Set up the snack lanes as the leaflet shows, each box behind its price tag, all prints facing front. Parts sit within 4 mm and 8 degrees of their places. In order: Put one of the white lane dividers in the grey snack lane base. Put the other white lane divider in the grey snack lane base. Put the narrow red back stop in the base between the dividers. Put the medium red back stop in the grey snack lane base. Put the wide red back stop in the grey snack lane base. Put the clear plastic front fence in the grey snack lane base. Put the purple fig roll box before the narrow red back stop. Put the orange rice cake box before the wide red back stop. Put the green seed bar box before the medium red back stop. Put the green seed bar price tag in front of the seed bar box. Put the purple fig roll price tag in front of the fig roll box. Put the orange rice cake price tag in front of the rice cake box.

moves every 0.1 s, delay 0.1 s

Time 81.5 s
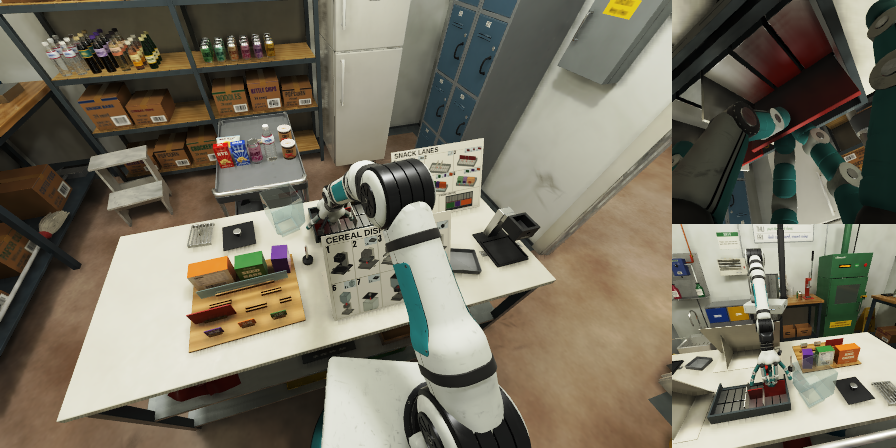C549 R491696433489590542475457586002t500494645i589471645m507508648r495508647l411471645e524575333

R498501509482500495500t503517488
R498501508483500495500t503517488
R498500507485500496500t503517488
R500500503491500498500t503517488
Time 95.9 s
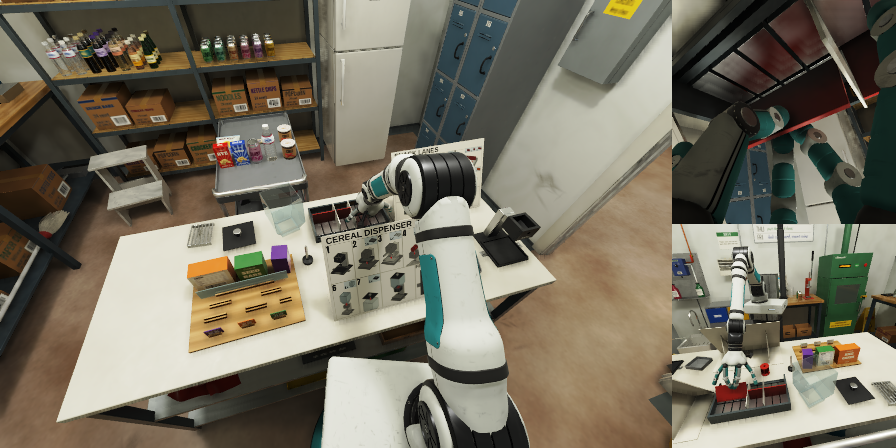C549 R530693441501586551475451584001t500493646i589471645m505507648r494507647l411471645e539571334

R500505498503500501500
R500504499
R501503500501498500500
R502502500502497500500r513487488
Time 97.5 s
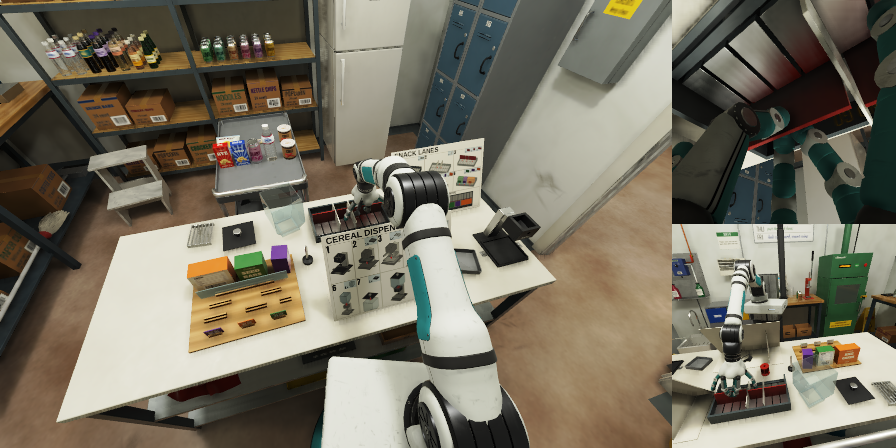C549 R528697447510596525472479594001t500494646i589471645m505508648r494508647l411471645e536588342

R500500501494500498500
hold
R501500498500500500500
hold
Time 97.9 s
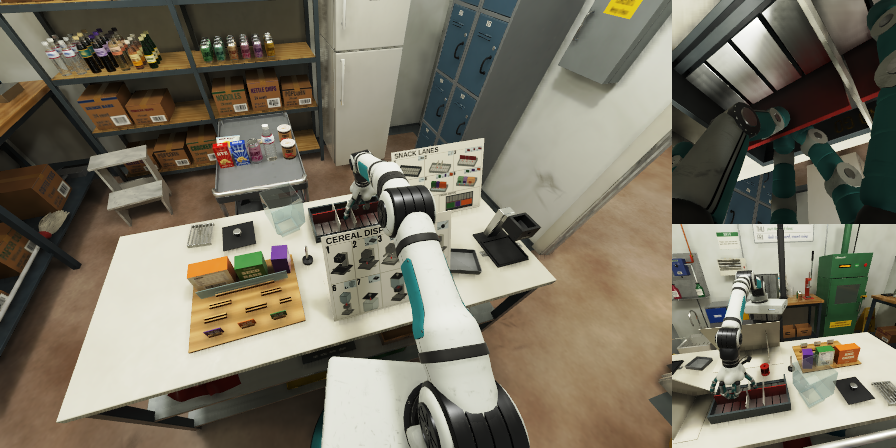C549 R528697448513598514471490595001t500494646i589471645m505508648r494508647l411471645e535598346

R501500499
Rt500510494m491489492r508491493
Rt500502499m498498499r501498499
Rt500499500m500501500r500501500
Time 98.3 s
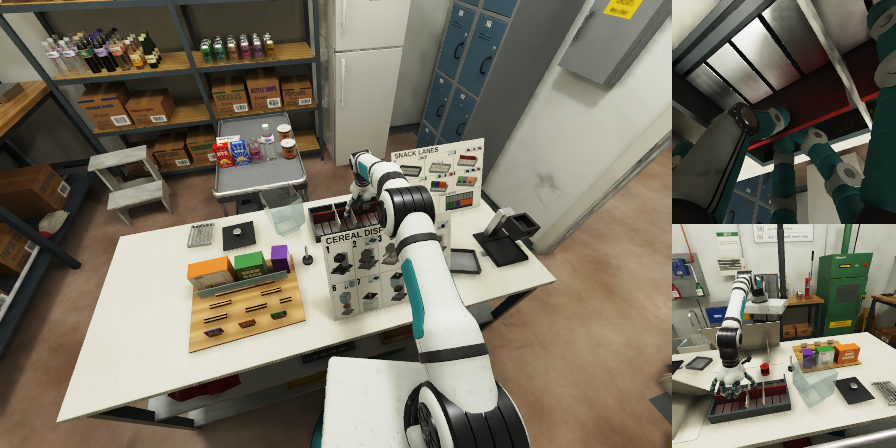C549 R528697449513598514471490595003t500493646i589471645m506509649r493509648l411471645e535599346

hold
Rt500499499m500500499r500500499
Rm500500499r500500499
Rt500496500i502499499m502503499r498503499l498499499
Rt500492501i510496494m503504499l490496494
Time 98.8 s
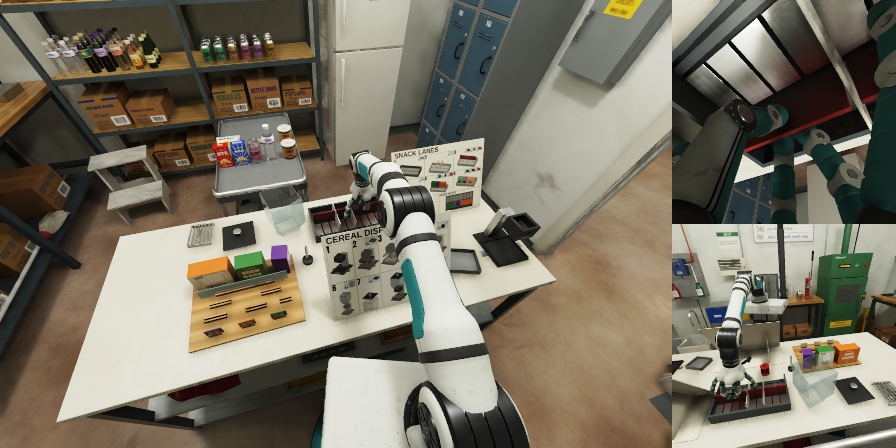C549 R528697448513598514472491595006t500491646i589471645m507510649r493510647l411471645e535599346

Ri513495492m503503499l484494491
Rt500496501i516495490m502502499l486495491
Rm500500499l487496491
Ri507498495l491497493
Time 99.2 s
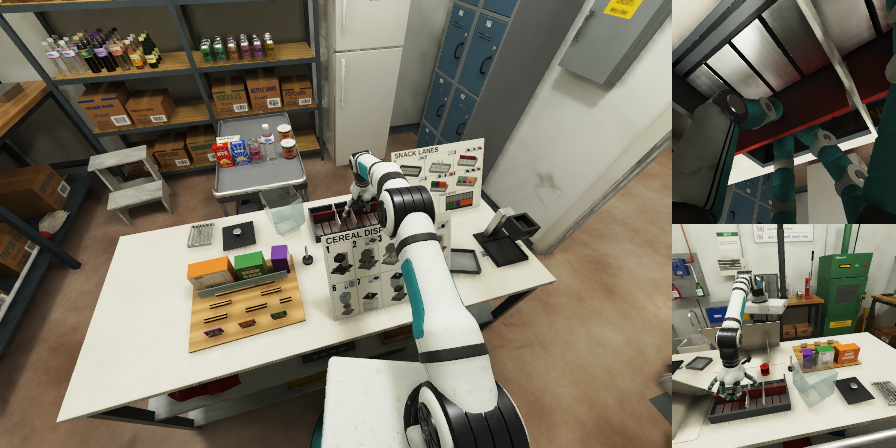C549 R528697448513598514472490595016t500484647i601467638m509513647r491512647l397466637e535599346

Ri506498495
Ri505498496l497499497
hold
R501497499t500501500i503499498r501499500l499500499
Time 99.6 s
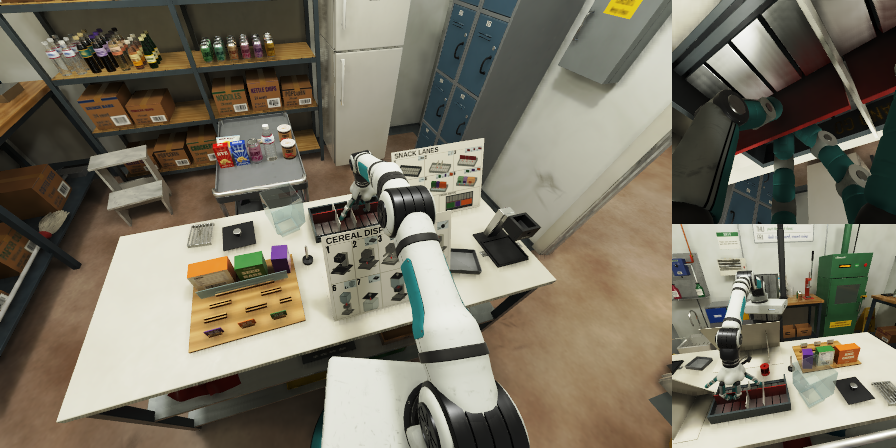C549 R528697448513598514472490595016t500484647i610464631m509513647r491513647l388464630e535599346

R501493499l496499497
R500487498l496499496
R500479497l498499498
R495471494
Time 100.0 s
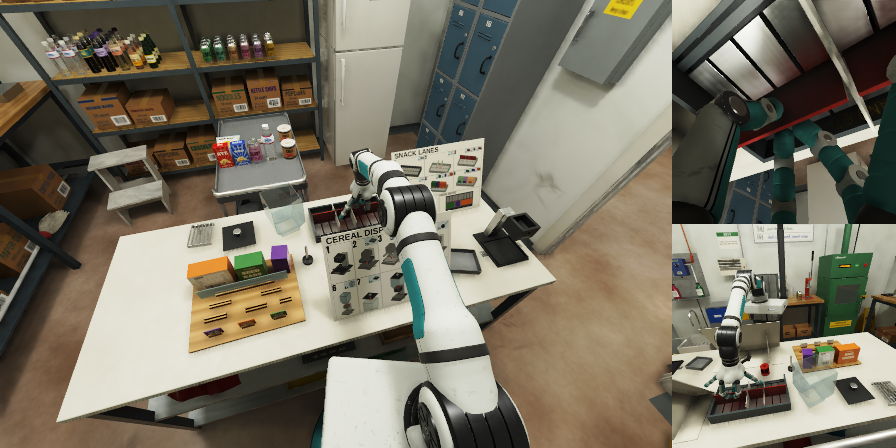C549 R528694448513598514472490595015t500485647i613463629m509513647r491512647l387464629e535595344

R486467487502500501500
R477467479504500502500
R469471472504499503500
R464477468504499503500
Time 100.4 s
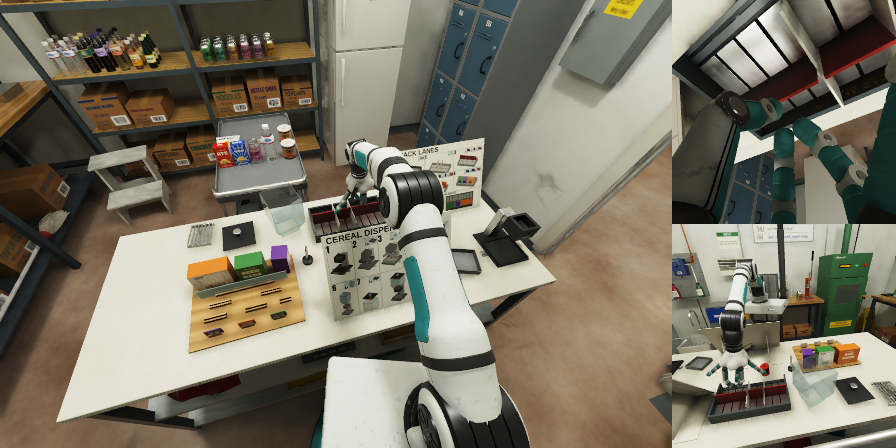C549 R522682443511598517472487595014t500485647i612464630m509513647r491512647l387463629e533583339

R461482467504500503500
R460486466504500503500
R460488465504499503500
R460489465503499503500
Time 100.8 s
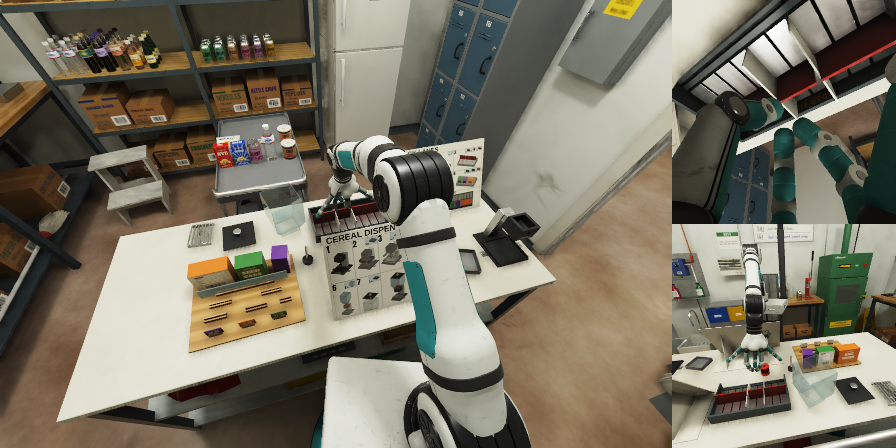C549 R502673428506597525471478593014t500485647i612464630m509513647r492512647l387463629e526563325

R460491465503499503500
R460492465504500503500
R459493465504500503500
R459494465503499503500
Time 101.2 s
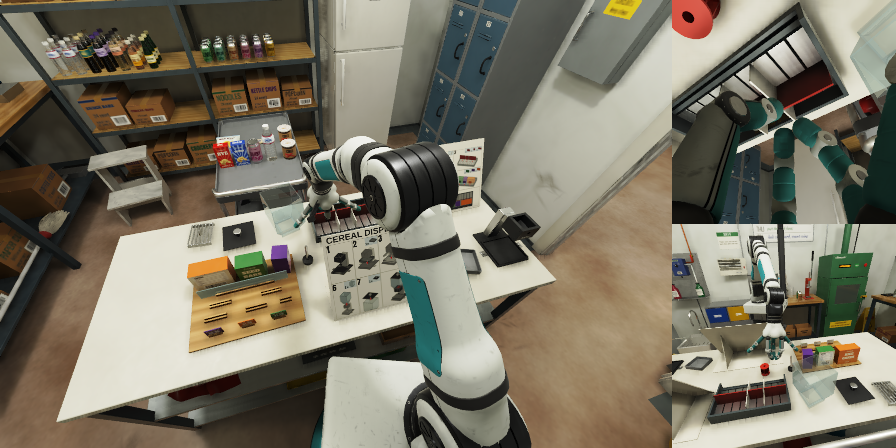C549 R486670415503595530472472592014t500485647i612464630m509513647r492512647l387463629e522557317

R459495465503499503500
R459495465504499503500
R460496464504499503500
R460497464503500503500
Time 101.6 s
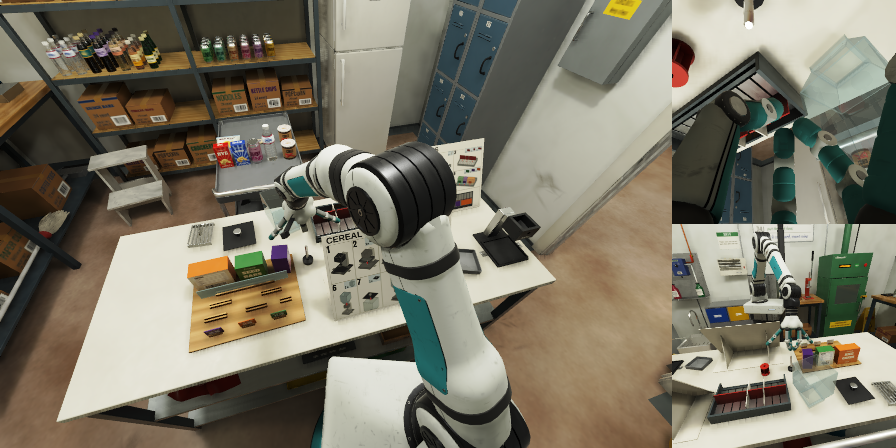C549 R465668398498593536472465589014t500485647i612464630m509513647r492512647l387463629e516551305

R459498465503500503500
R459500465504499503500
R459502465504499503500
R459503465504499504500
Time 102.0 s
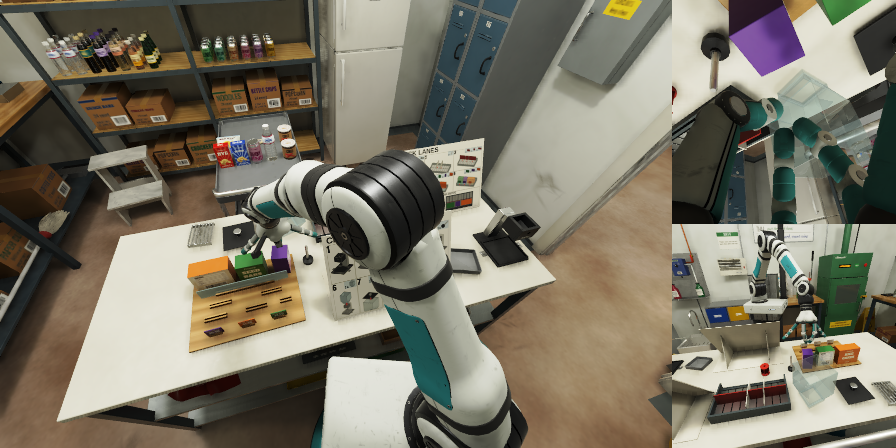C549 R449668385494591541473459587014t500485647i612464630m509513647r492512647l387463629e511550300

R460506465504499504500
R461510465504499503500
R462516467505499503500
R465522470505499504500
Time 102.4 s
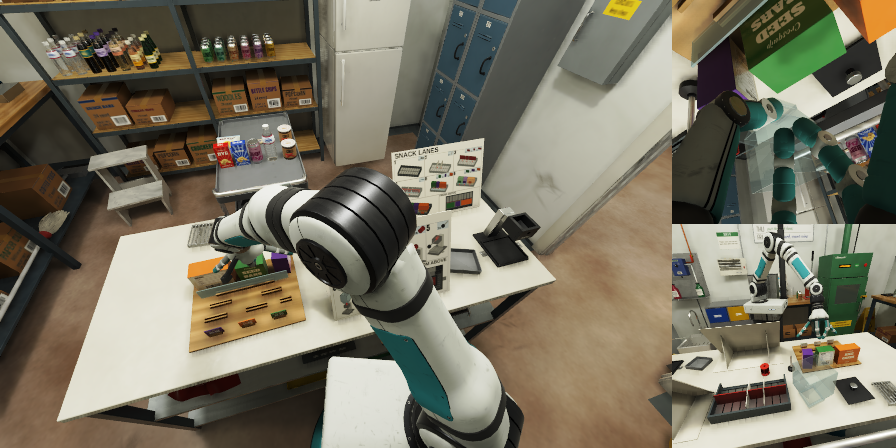C549 R431671370490588546474453584014t500485647i612464630m509513647r492512647l387463629e503552294

R472530475504499504500
R481533482503499503500
R490532490
R496525496501500501500
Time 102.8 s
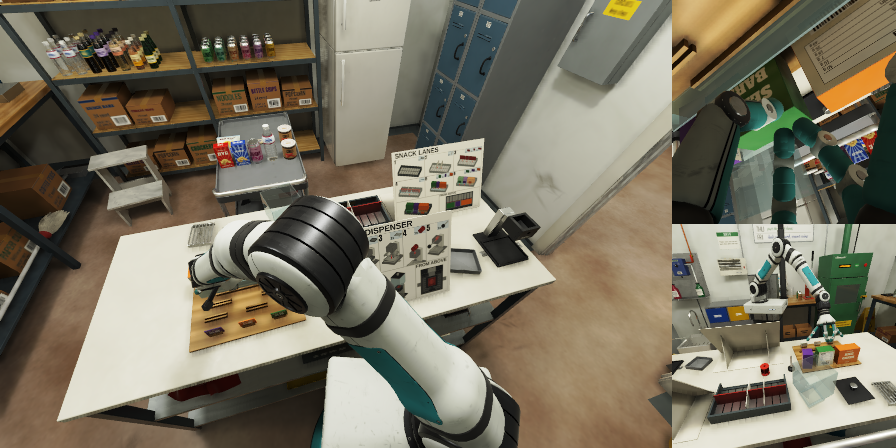C549 R418683359485584552475446581014t500485647i612464630m509513647r492512647l387463629e493559292

R500517498
R501509499
hold
hold
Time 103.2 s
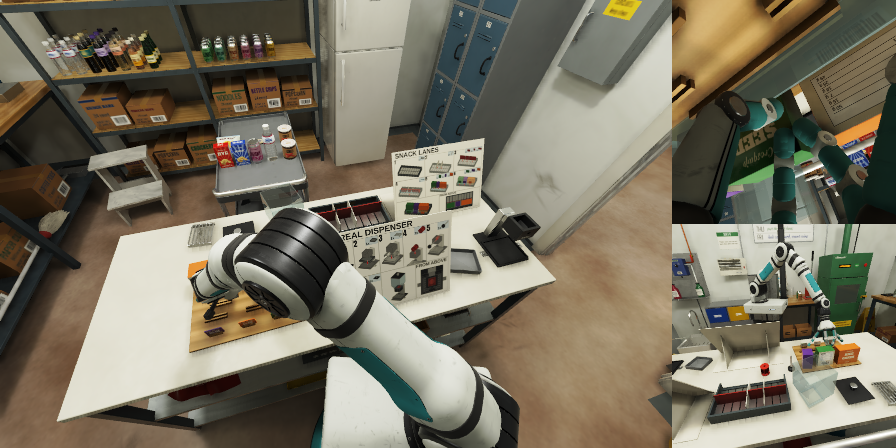C549 R417692358485584552476446580014t500485647i612464630m509513647r492512647l387463629e488564293

R502499499
hold
hold
R500503501
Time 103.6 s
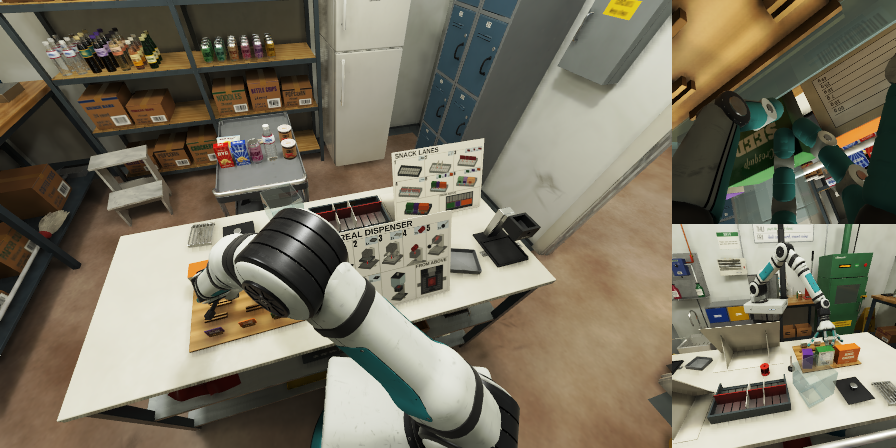C549 R417692358485584552476446580014t500485647i612464630m509513647r492512647l387463629e488564293

R499507503
R500514503
R501519501
R501517499r499501500
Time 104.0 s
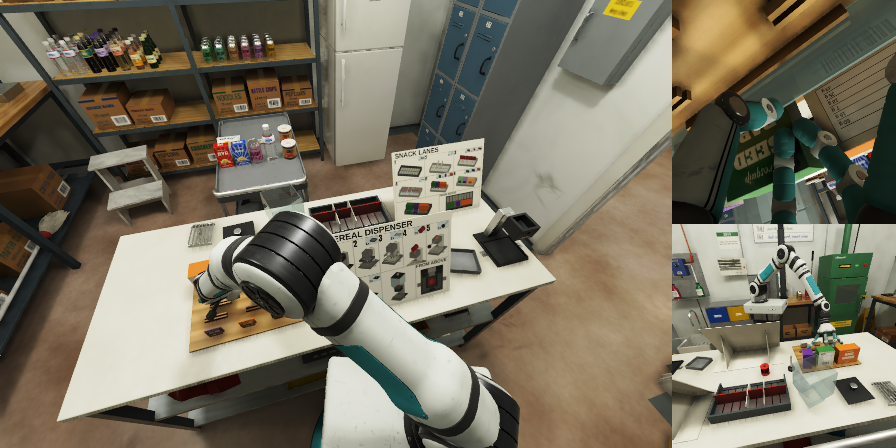C549 R417697359485584552476446580014t500485647i612464630m509513647r492511647l387463629e487567295

R501510499
R501504499
hold
hold
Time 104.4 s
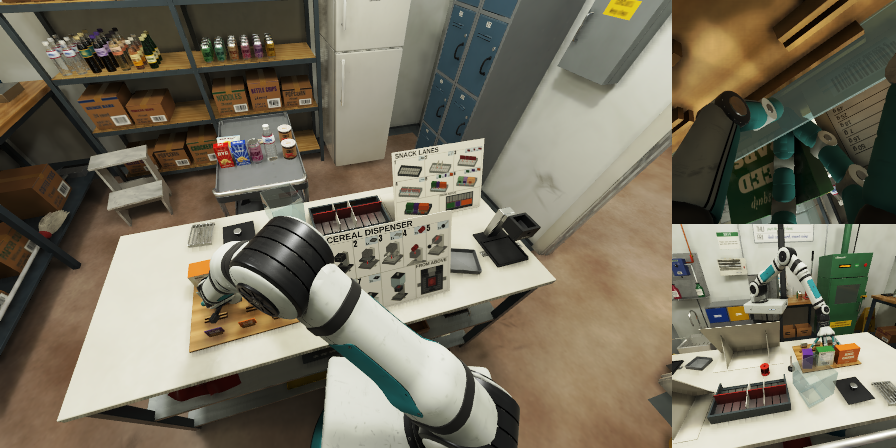C549 R417701359485584552476446580015t500485647i612464630m509513647r491512646l387463629e485570296

Rt500502500m499499500r501499500
Rt500506500m497496500r503497500
hold
Rt500506500m497496500r503496500
Rt500503500m497495500r503496500
Rt500502499m499498499r501499499
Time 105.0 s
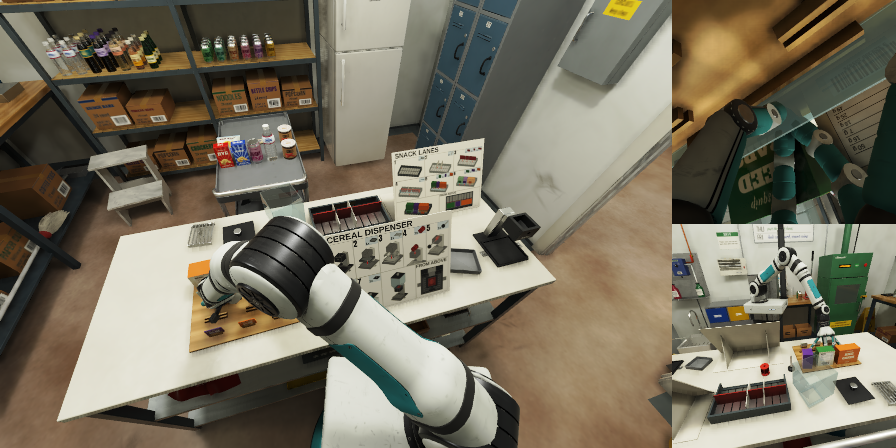C549 R417701359485584552476446580008t500490647i612464630m507510647r493510647l387463629e485570296

Rt500509494i499500501m495493495r505494495l501501501
Rt500516489i496501503m491489490r508489490l504502504
Rt500520486i493502506m489486488r511486488l507502506
R501499500
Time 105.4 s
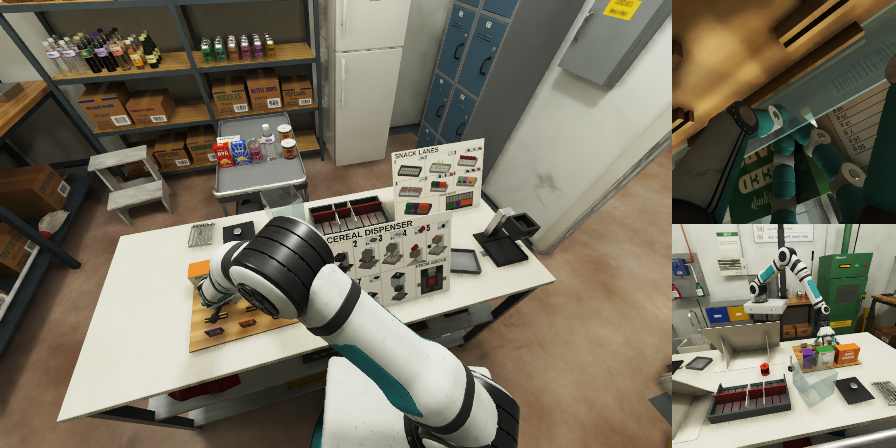C549 R417702359485584552476446580003t500492646i610464632m506508646r494508646l389464631e485570296

Ri494502505r510487490l506502505
Rt500517489i494502505l506502505
Ri494502505l506502505
R501498500
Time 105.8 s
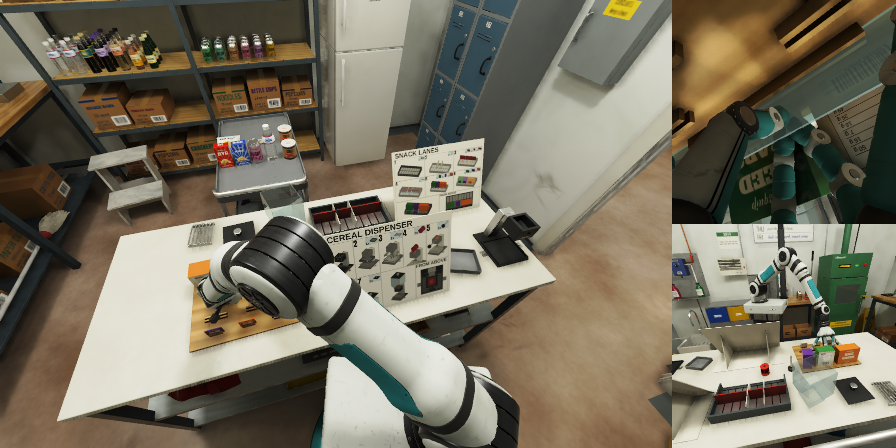C549 R417702359485584552476446580002t500493646i603466638m506508646r494508646l396466637e485570296

R501495499
R502491497
R503484492
R504477488
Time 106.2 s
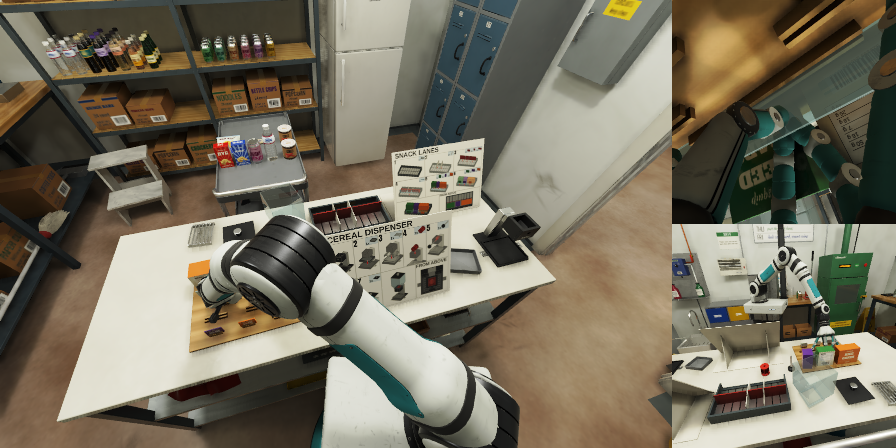C549 R417700359485584552476446580002t500493646i600467640m506508646r494508646l400467640e485569295

R505468489
R505460493t500517488m490489491r510489491
R506454501
R509452510
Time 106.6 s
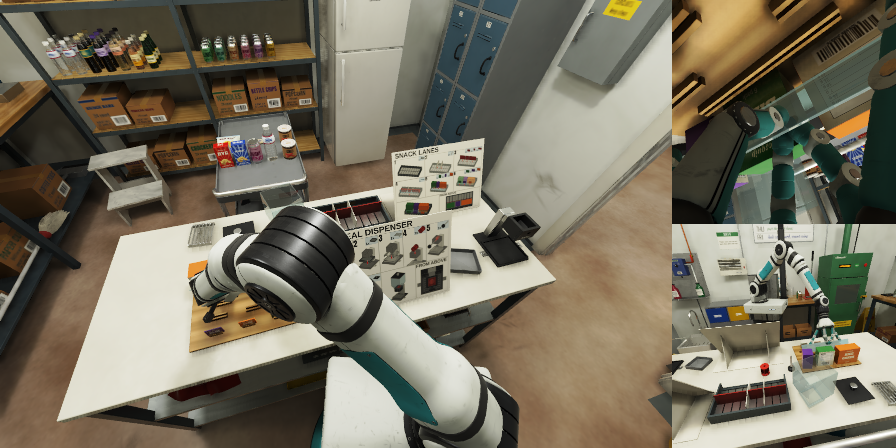C549 R419684355484584552476445580000t500493646i600467640m506507645r494506645l400467640e494557290

R514456521499500499500
R521463528
R527471533499500499500
R531479536
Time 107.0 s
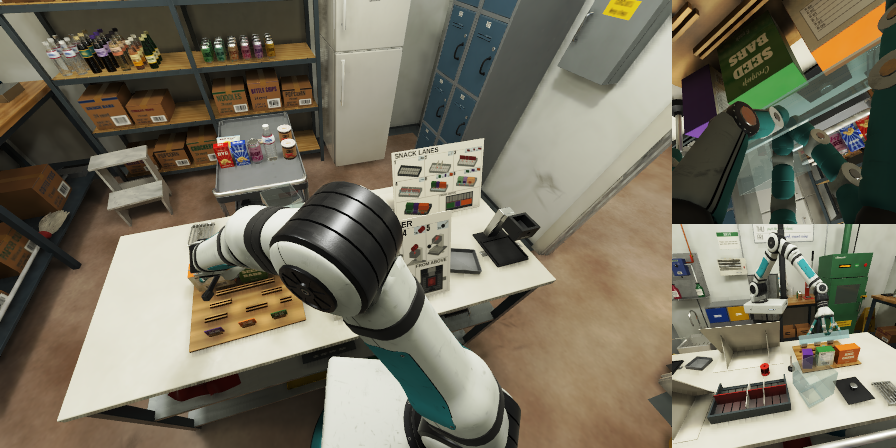C549 R426667365485584551475446581000t500493646i600467640m506507645r494506645l400467640e505550291

R534487537499500499500t500518488m490490492r511490491
R537493536499501499500
R539497535
R540500534
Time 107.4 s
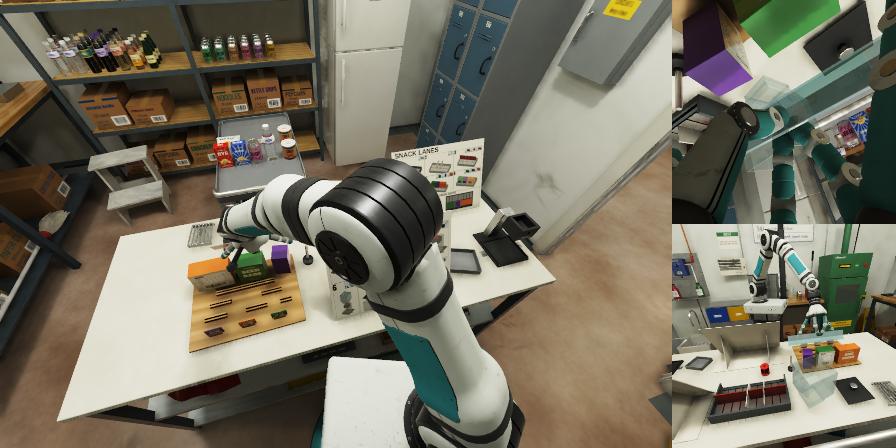C549 R438662379486586550475448582000t500493646i600467640m506507646r494507645l400467640e510548295

R541502532500500499500
R542503531
R543505529499501499500
R544506528
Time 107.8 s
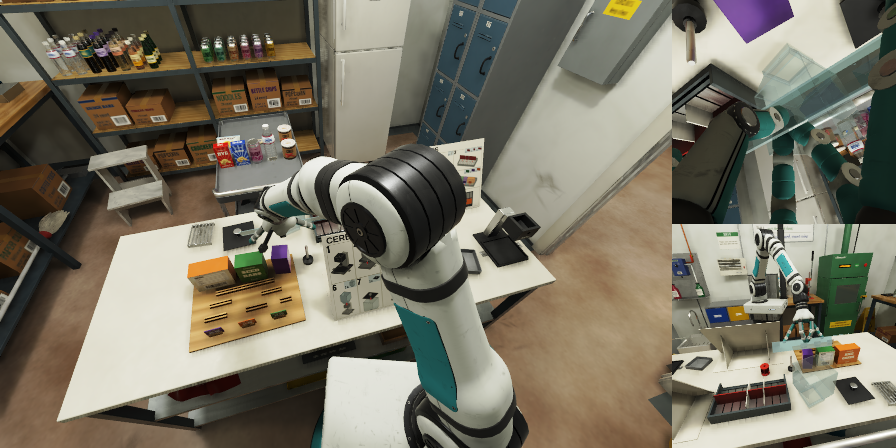C549 R458664396487586549474449582000t500493646i600467640m506507646r494507645l400467640e518548302

R544506527
R545507525500500499500
R546508524499500499500
R546508523499501499500
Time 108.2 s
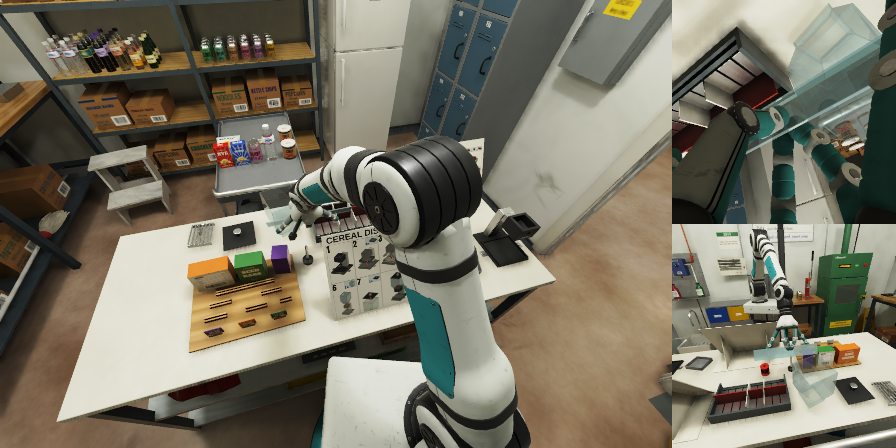C549 R475667407488587548474450583000t500493646i600467640m506507646r494507645l400467640e523549307

R547508521
R548508518500500499500
R546508516499500499500t500518487m489491492r512490491
R543507513499501499500
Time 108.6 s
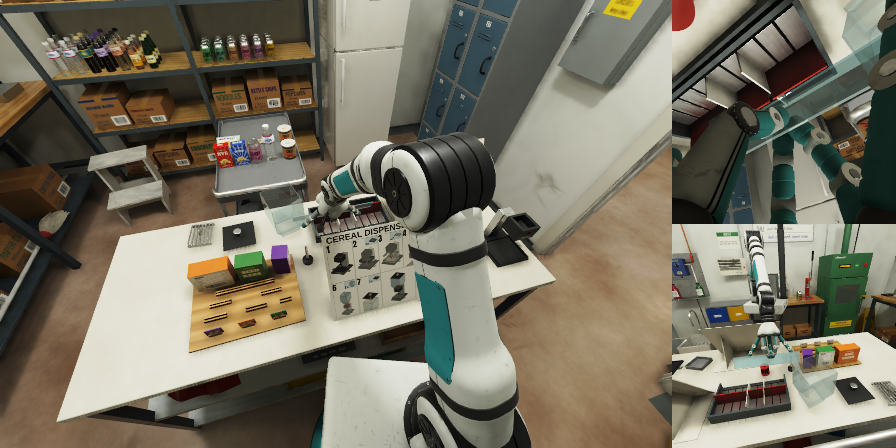C549 R495672417489588547474452584000t500493646i600467640m506507646r494507645l400467640e529552313

R536505509
R528504505500500499500
R519502502
R511501501500500499500
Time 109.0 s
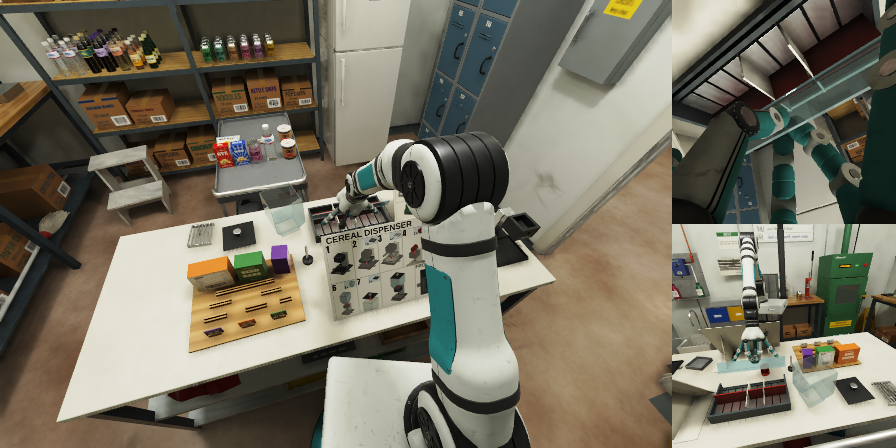C549 R510675421490588546474453585001t500493646i600467640m506507646r494507645l400467640e535553317

R505500500
hold
hold
R501504498499500500500
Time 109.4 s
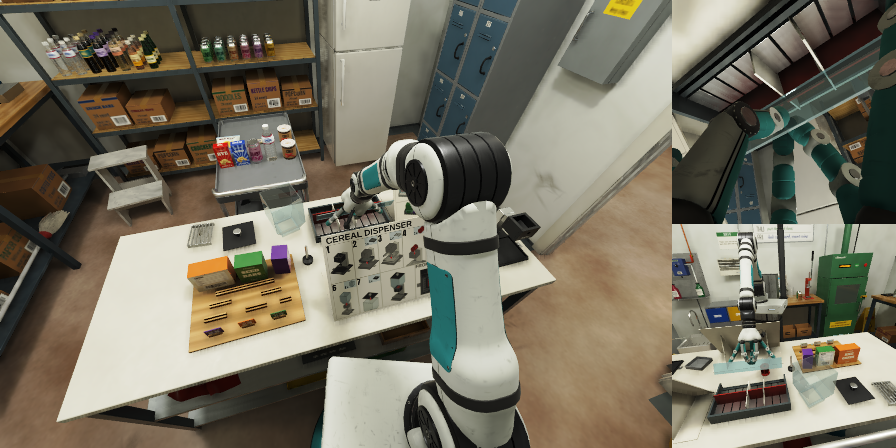C549 R513675422491589546474454585001t500493646i600467640m506507646r494507645l400467640e536554317

R501509498
R501513499498499499500
R501515499498498499500
R501516498498499500500
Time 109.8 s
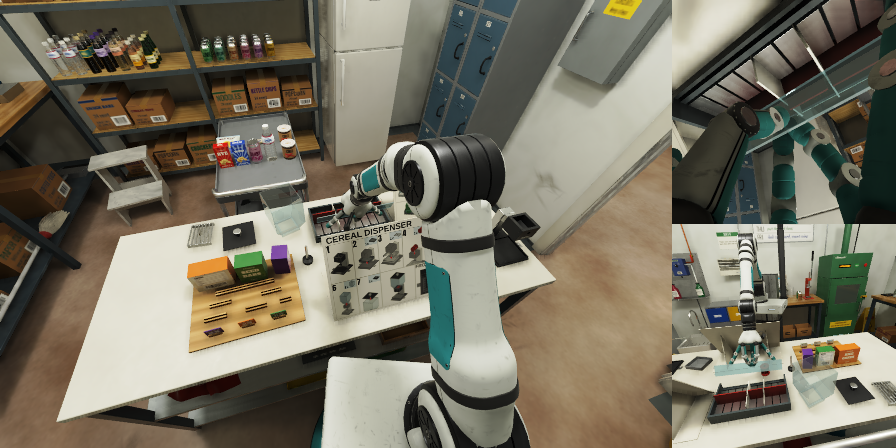C549 R513679422492590544473456585001t500493646i600467640m506507646r494507645l400467640e536556320

R501516498498499500500
R501513499498499499500
R501511498498499499500
R501509498501499500500
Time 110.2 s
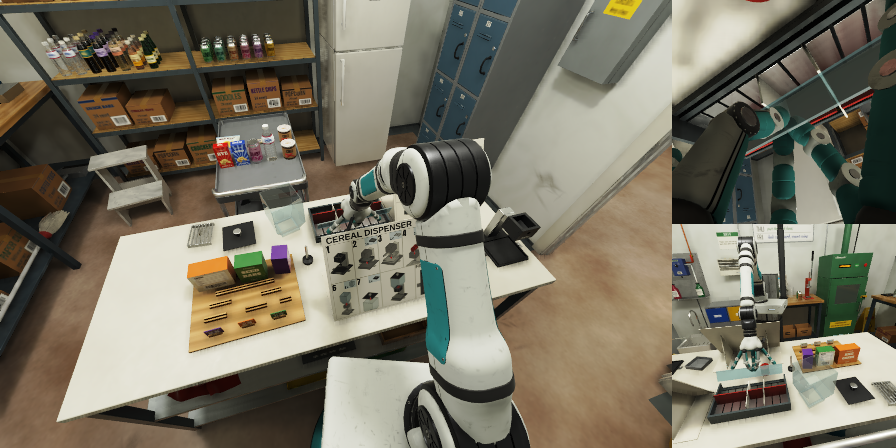C549 R513687422492591540471459586001t500493646i600467640m506507646r494507645l400467640e535559324

R502508498504500501500m488491492r513490491
R502507498504500501500
R500507498r509488490
R499506499501500501500m490487489
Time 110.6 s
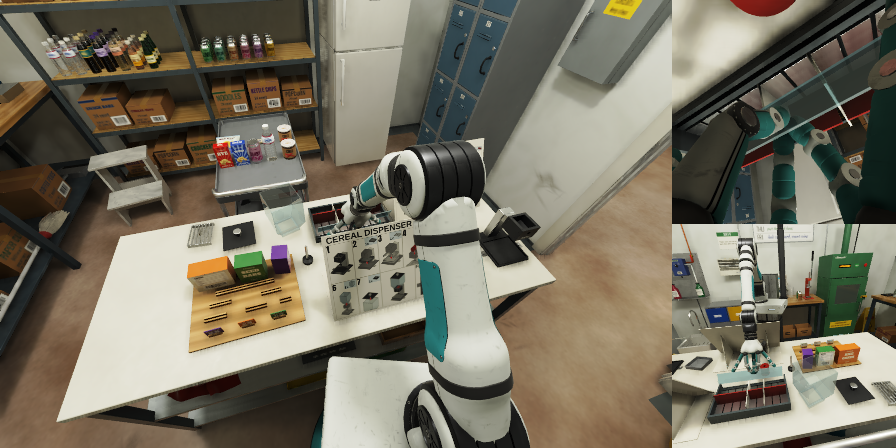C549 R513691421491590543470456585001t500494646i600467640m506507646r494507646l400467640e535561325

R498505499
R500505498
R501506498500500501500
R502508499499500503500m490488491r510489491
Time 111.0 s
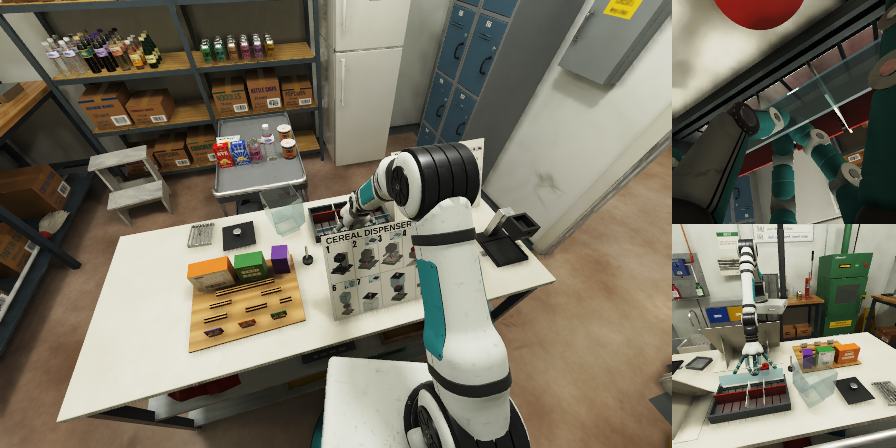C549 R513694421490589544471455584000t500493646i600467640m505507645r494507645l400467640e534562326

R503509500499500504500
R502508501
R501506501
R500503500
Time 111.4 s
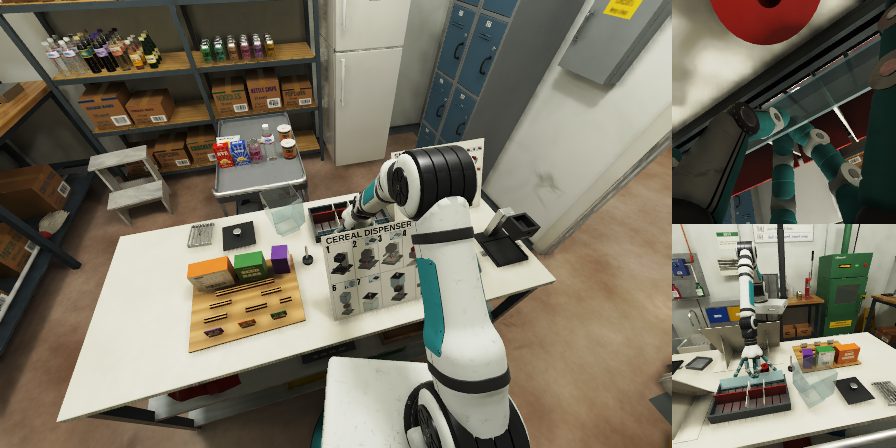C549 R513699422487589543473455585000t500493646i600467640m505507646r494507645l400467640e535566329

hold
R501499498
Rt500517488m490487489r510488490
hold
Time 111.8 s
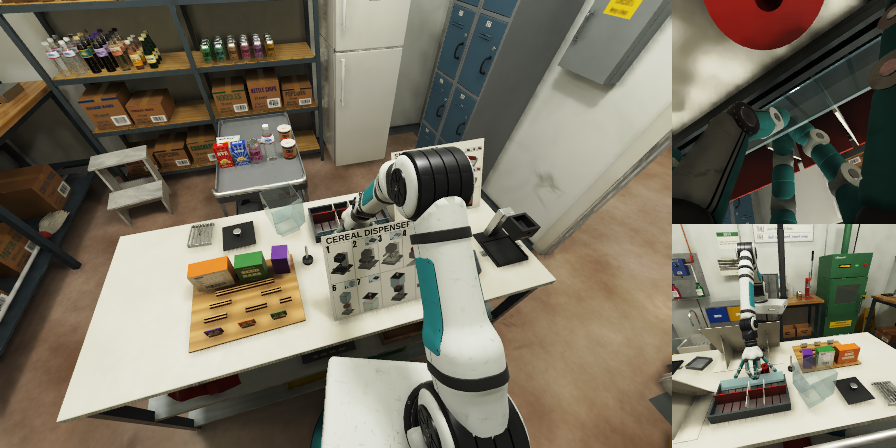C549 R513699422487589543473455585000t500493646i600467640m505507646r494507645l400467640e535566329

R501499498501500500500
R500500498501501500500
R500501498501501500500
R501501499
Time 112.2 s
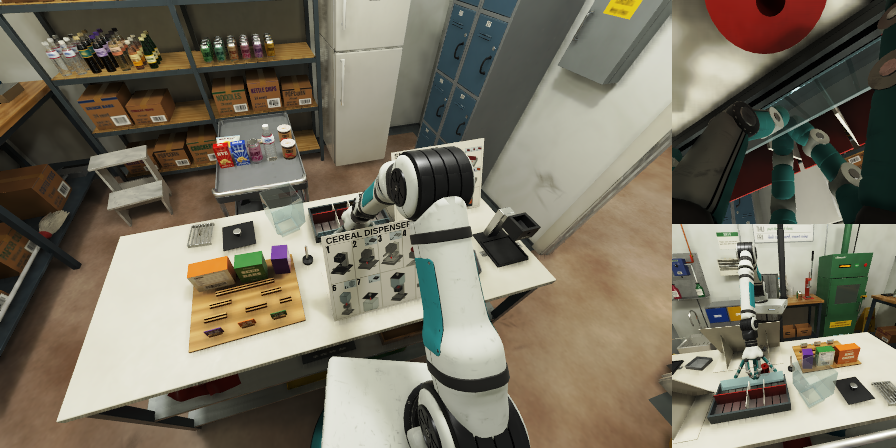C549 R513700421487589544473454585000t500493646i600467640m505507645r494506645l400467640e534566329

R501501500
R501501501
R500501501498500499500
R500500502497500499500
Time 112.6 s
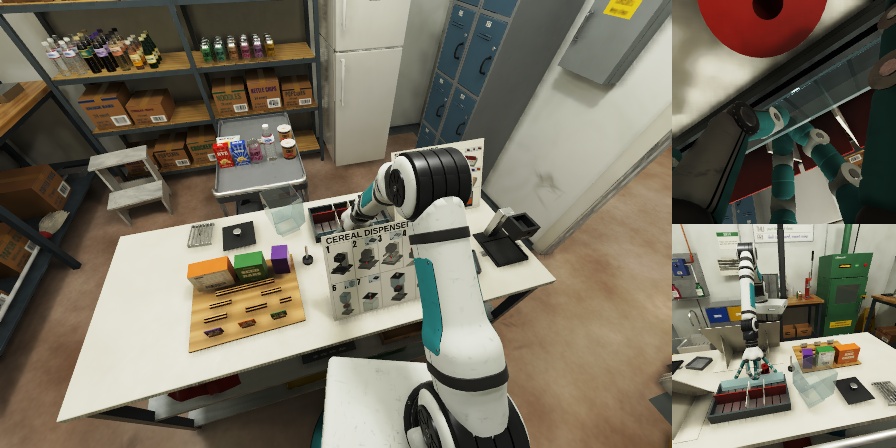C549 R513700422487589544473454585000t500493646i600467640m505507645r494506645l400467640e534567330

R501499501498500499500
hold
hold
hold
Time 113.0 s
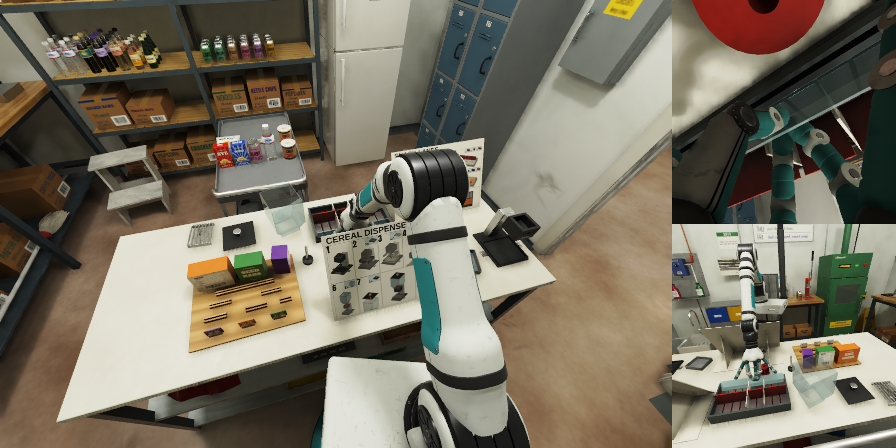C549 R513701422489590541473457586000t500493646i600467640m505507645r494506645l400467640e534568330

R499499502493500499500
R499499506487500497500
R499500507485500496500
R499501507485500496500
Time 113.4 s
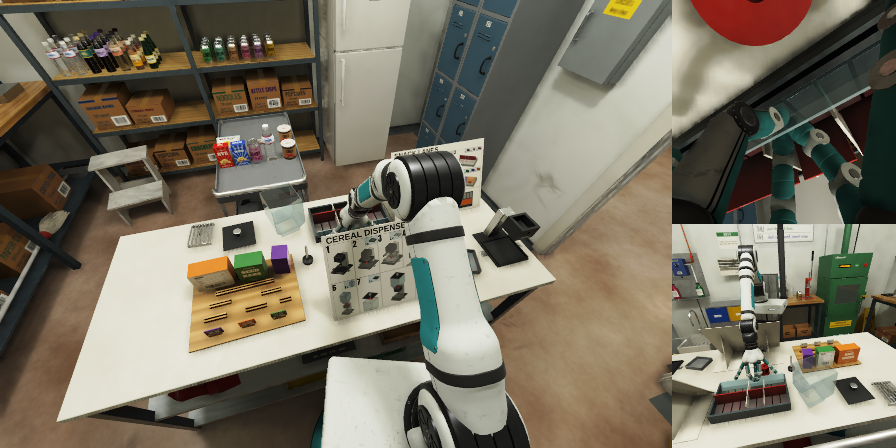C549 R512701424492595530472469591000t500493646i600467640m505506645r494506645l400467640e533572334

R499502506484500496500
R499502505486500496500
R499500503492500498500t499517489m489488489r511489490
R500499500497500499500
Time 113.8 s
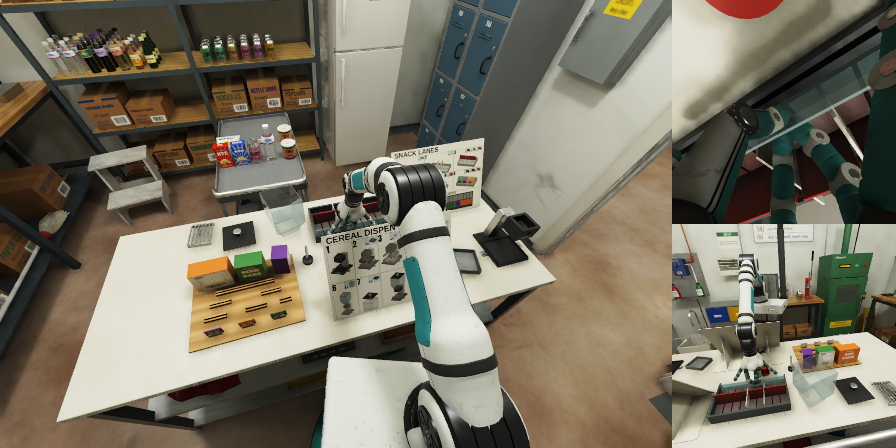C549 R512702426497599510471490595000t500493646i600467640m505506645r494506645l400467640e532581338

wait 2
R501500499t500513492m491491492r509491493
Rt500504498m497497498r503497498
Rt500499500m500501500r500501500
hold
Rt500499499m500500499r500501499
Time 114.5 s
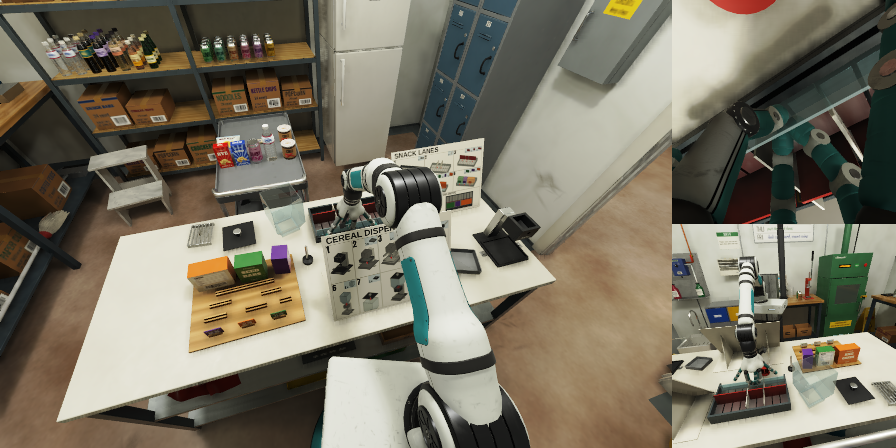C549 R512702426498600507471493595004t500491647i600467640m506508646r493508646l400467640e531582339

Rm500500499r500500499
Rt500497500m501502500r499502500
Rt500496500r499502500
Rr499501500
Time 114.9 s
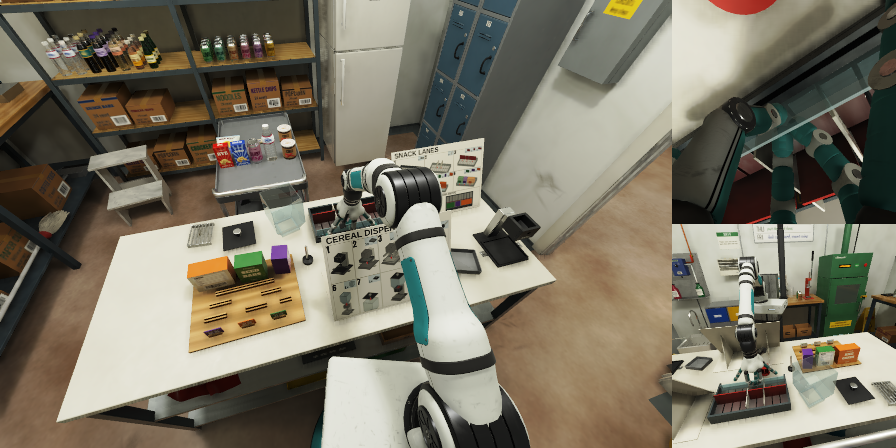C549 R512703426498600507471493595007t500489646i600467640m507509646r492509645l400467640e531582339

Rt500497500i506498496m501502500r500501500l494498496
Rt500498500i507498495r500502501l494498495
Rm501502500r499502501
Ri504499497m501502501r499502501l496499497
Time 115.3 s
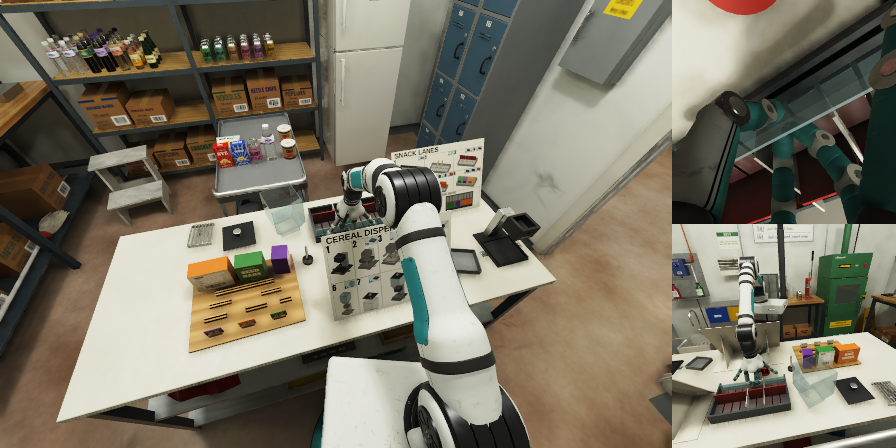C549 R512703426498600507471493595011t500486646i603466638m508511646r492510645l397467638e531582339

Rt500499501i505499496l490497491
Ri505498496
R501498499t500497500m501502500r499502500l493498494
R501494499t500494500i504499496m503505500r497505501l493498494
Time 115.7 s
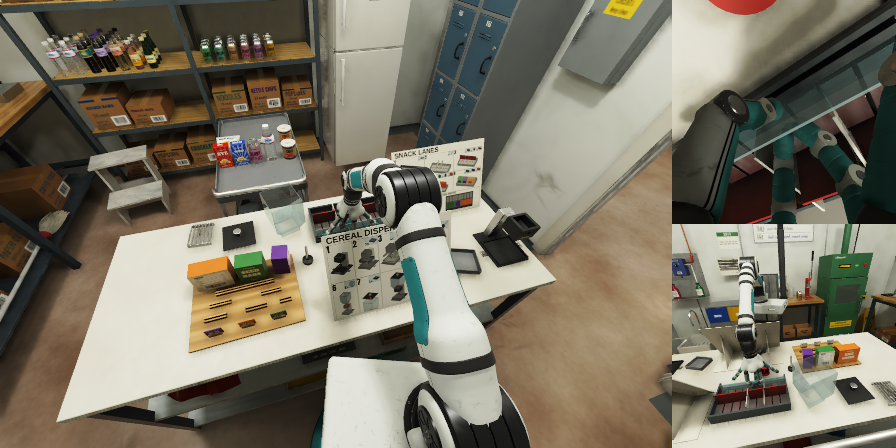C549 R512703426498600507471493595015t500485647i609465633m509512646r491512646l392465634e531582339

R501489499t500491500m505507500r495508500l496499496
R501481498t500490500i504499496m507509500r493509500
R500473498500499500500t500489500i502499498m507510500r493510500l498499498
R498466497500498500500t500489500m507510501r493510501
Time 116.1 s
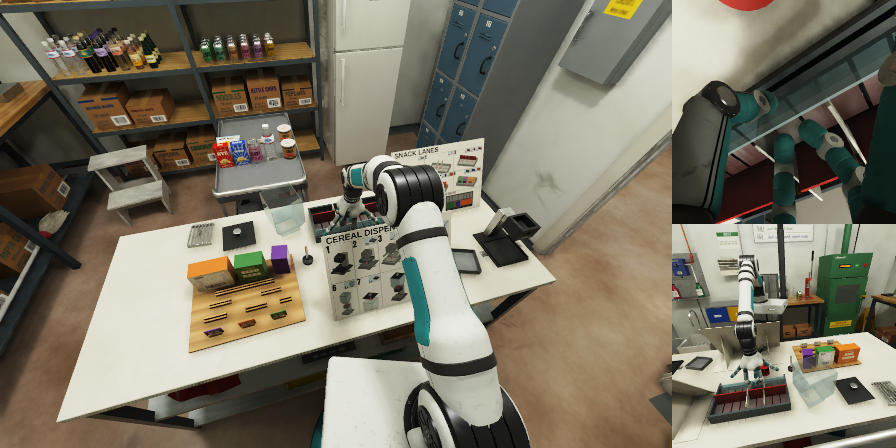C549 R512698426498600507471492595030t500476647i609465633m513518646r487518646l390464632e532580337

R495462495500496500500t500489500m507510501r493510501
R487465490500490500500t500489500i504499496m507510500r493510500l499499498
R479471484500484500500t500489500m507510500r493510500
R474474481500482500500t500490500m507509500r493509500l500500499
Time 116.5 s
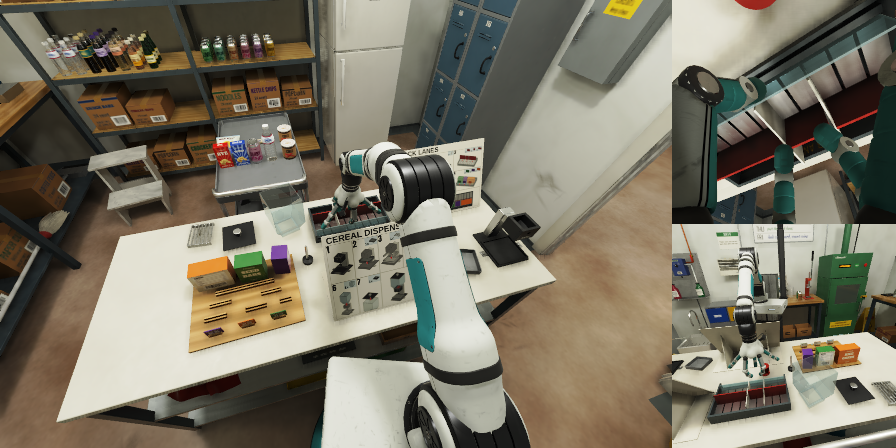C549 R508683424498600507463492592058t500463647i609465633m521530647r479530647l387463629e531571332

R472474479500482501500i502499498l496499497
R471474478500481501500l496499496
R469475477500481500500
R468476477499482500500i504499496l499500499
